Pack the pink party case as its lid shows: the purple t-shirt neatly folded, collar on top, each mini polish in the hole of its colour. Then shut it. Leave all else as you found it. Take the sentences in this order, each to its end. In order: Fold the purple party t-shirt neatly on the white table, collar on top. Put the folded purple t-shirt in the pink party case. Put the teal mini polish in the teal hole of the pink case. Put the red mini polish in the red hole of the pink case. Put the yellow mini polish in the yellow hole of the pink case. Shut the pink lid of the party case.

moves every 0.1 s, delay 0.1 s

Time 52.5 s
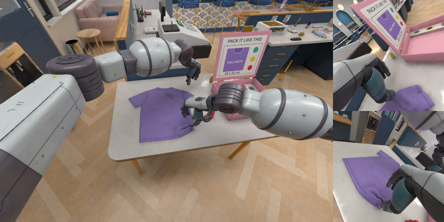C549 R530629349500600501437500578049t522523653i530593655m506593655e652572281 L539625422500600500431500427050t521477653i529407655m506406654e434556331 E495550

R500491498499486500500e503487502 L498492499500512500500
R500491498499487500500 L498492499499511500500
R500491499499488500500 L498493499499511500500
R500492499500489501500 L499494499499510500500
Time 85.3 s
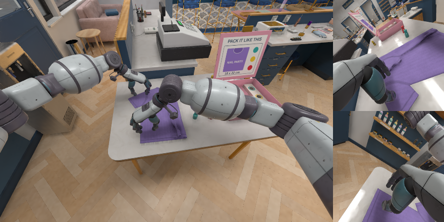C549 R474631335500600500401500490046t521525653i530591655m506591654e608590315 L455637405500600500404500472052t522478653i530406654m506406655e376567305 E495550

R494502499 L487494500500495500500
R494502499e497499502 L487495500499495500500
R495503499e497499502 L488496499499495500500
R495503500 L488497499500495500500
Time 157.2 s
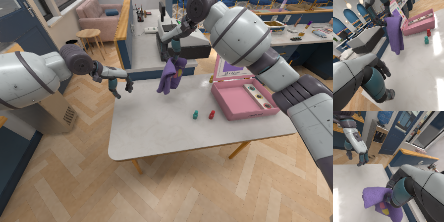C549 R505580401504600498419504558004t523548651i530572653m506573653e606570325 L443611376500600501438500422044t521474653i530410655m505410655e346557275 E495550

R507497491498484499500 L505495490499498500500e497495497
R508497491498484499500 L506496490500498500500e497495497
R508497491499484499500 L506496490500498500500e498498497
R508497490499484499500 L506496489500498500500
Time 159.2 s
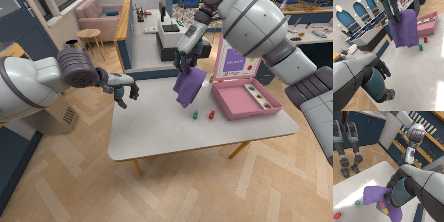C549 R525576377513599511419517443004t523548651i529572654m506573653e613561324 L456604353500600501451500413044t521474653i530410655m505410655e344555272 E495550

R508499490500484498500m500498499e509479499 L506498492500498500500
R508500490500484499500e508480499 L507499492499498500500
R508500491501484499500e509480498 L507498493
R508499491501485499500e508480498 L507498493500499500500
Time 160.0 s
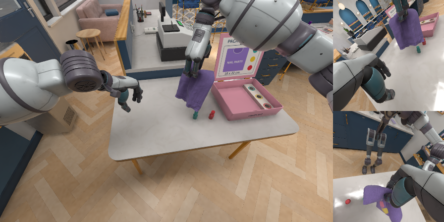C549 R531576371510598518449521417004t523548651i529572654m506572653e619546322 L461602348500600500455500411044t521474653i530410655m505410655e345555274 E495550

R506500493501487499500e506481497 L506498494500499500500
R506499493501487499500e504486498 L507498494500499500500
R506500493501487499500e504487498 L506499495500499500500
R506500494500487499500e505485497 L506499496500499500500
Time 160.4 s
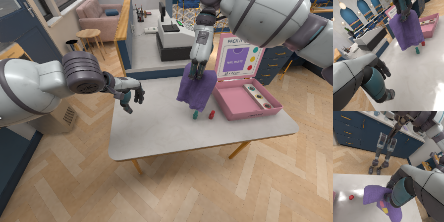C549 R533576368506597522467523408004t523548651i529572654m506572653e622540321 L464602345500600500457500410044t521474653i530410655m505410655e346555276 E495550

R505499494501488499500e503486498 L506498496
R505500494501488499500e504487497 L506500495500499500500
R505500494501489500500e504486497 L505500496500499500500
R505499495500489500500e502487498 L505499497500499500500
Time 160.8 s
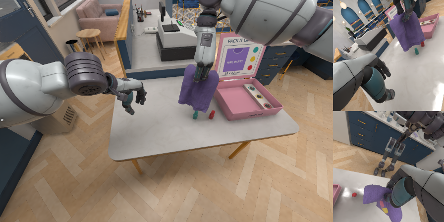C549 R535576366504597524481524405004t523548651i529572654m506572653e623534320 L466601344500600500458500409044t521474653i530410655m505410655e347555277 E495550

R504500495500490499500e502491498 L505499497500499500500
R504499496501490499500e502491498 L505499497500499500500
R504500496501491499500e502490498 L504500497
R504500496500492500500e502491498 L504499497500499500500
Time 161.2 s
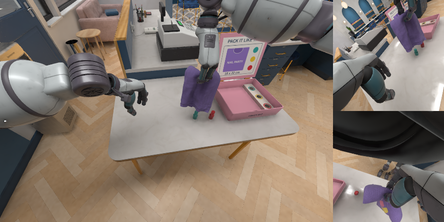C549 R537576364501597525495525403004t523548651i529572654m506572653e624530319 L468601342500600500459500409044t521474653i530410655m505410655e348556279 E495550

R503499497500492500500e501488498 L504499498500499500500
R503500497501493500500 L504500498
R501499499501496499500
hold
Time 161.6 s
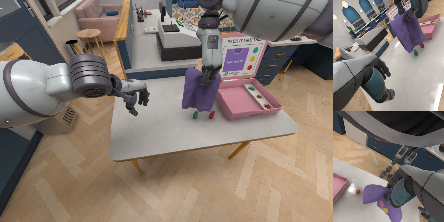C549 R538576363499597526504526404004t523548651i529572654m506572653e625528318 L469601342500600500460500408044t521474653i530410655m505410655e349556280 E495550

hold
R500500500
hold
hold
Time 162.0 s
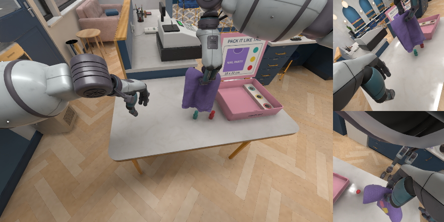C549 R538576363499597526504526403004t523548651i529572654m506572653e625527318 L469601342500600500460500408044t521474653i530410655m505410655e349556280 E495550

hold
hold
hold
B501498500
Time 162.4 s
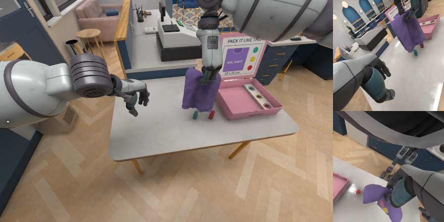C549 R538576363499597526504526403004t523548651i529572654m506572653e625527318 L469601342500600500460500408044t521474653i530410655m505410655e349556280 E495550

B501494501
B502490502
B503487503
B505483503
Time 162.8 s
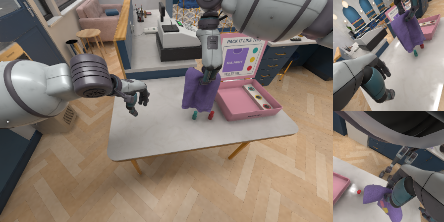C549 R538576363499597526504526404004t523548651i529572654m506572653e625527319 L469601342500600500460500408044t521474653i530410655m505410655e349556280 E495550

B505480503
B506477504
B506474504
B507471505
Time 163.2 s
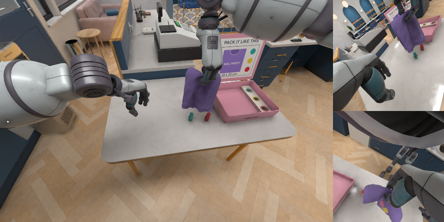C549 R538576363499597526504526403004t523548651i529572654m506572653e625527318 L469601342500600500460500408044t521474653i530410655m505410655e350556280 E495550

B508469505
B509467506
B509464506
B509462507
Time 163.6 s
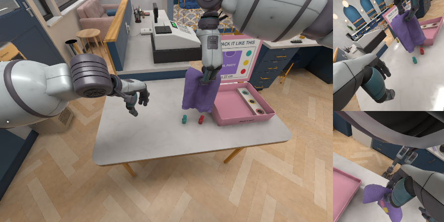C549 R538576363499597526504526403004t523548651i529572654m506572653e625527318 L469601342500600500460500408044t521474653i530410655m505410655e349556280 E495550

B510461507
B510460507
B511459507
B511458507
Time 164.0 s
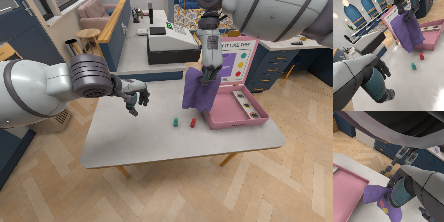C549 R538576363499597526504526403004t523548651i529572654m506572653e625528318 L469601342500600500460500408044t521474653i530410655m505410655e349556280 E495550

B511458507
B510458507
B510459507
B510459507
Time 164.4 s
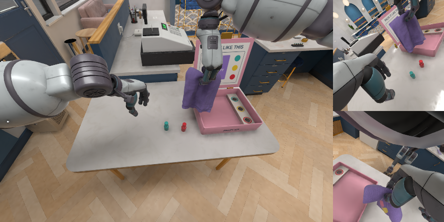C549 R538576363499597526504526403004t523548651i529572654m506572653e623527317 L469601342500600500460500408044t521474653i530410655m505410655e347556280 E495550

B510460507
B510461507
B510463507
B509465506
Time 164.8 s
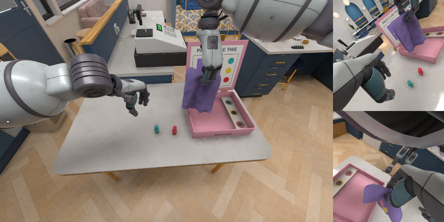C549 R538576363499597526504526403004t523548651i529572654m506572653e625527318 L469601342500600500460500408044t521474653i530410655m505410655e349556280 E495550

B508467506
B508469505
B507471505
B507474504
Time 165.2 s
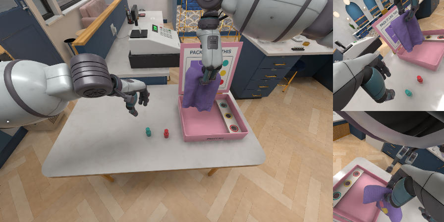C549 R538576363499597526504526403004t523548651i529572654m506572653e625527318 L469601342500600500460500408044t521474653i530410655m505410655e349556280 E495550

Rm500498500 B506478504
B505481503
B504484503
Rt500507498 B503487502
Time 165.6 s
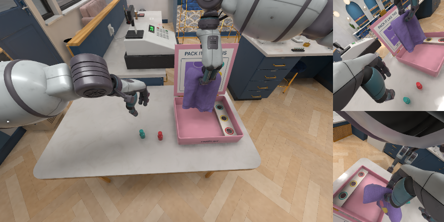C549 R538576363499597526504526403003t523548651i529572654m506572654e625527318 L469601342500600500460500408044t521474653i530410655m505410655e349556280 E495550

B502491502
B501495501
Rm500498499
Rt499508498
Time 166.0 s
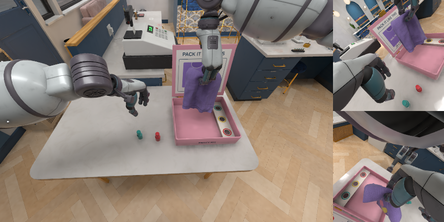C549 R538576363499597526504526403003t523548652i529572654m506572654e624527318 L469601342500600500460500408044t521474653i530410655m505410655e349556280 E495550

hold
hold
Ri500493498m501497499
hold
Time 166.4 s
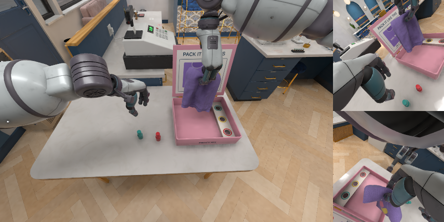C549 R538576363499597526504526403003t523548652i529572654m506572653e625527318 L469601342500600500460500408044t521474653i530410655m505410655e349556280 E495550

hold
Rm500497499
Rt499508497
hold
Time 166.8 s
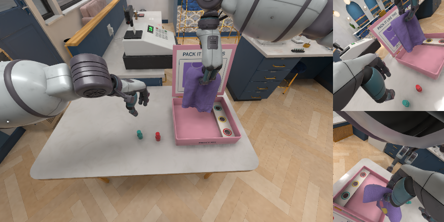C549 R538576363499597526504526403003t523548652i530572654m506571654e625527318 L469601342500600500460500408044t521474653i530410655m505410655e349556280 E495550

hold
E499500
E485502
E461505
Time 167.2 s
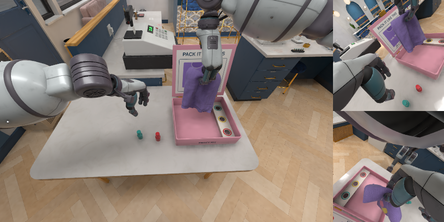C549 R536576363499597526505526404003t523548652i530572654m506571654e624527320 L468601341500600500461500408044t521474653i530410655m505410655e349556279 E495550

E441508
E439508
E457505
hold
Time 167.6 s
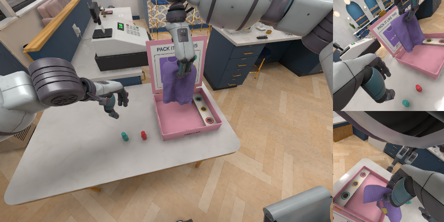C551 R507576369493597525526526407003t523548652i530572654m506571654e602527346 L445601332500600500482500402044t521474653i530410655m505410655e342556245 E482552

hold
hold
hold
hold
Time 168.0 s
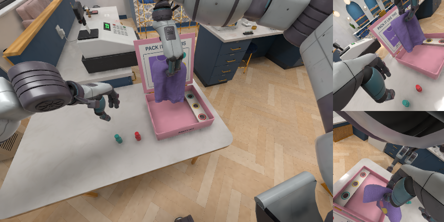C551 R502576369493597525529526408003t523548652i530572654m506571654e598527349 L442601331500600500485500401044t521474653i530410655m505410655e342556240 E480552

hold
hold
hold
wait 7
R500503502
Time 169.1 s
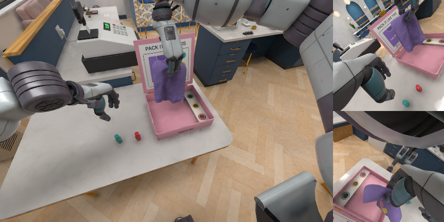C551 R502576369493597525529526408003t523548652i530572654m506571654e598527349 L442601331500600500485500401044t521474653i530410655m505410655e342556240 E480552

R500507504501499500500
R500510506
R499510506501499501500
R499511507502499501500
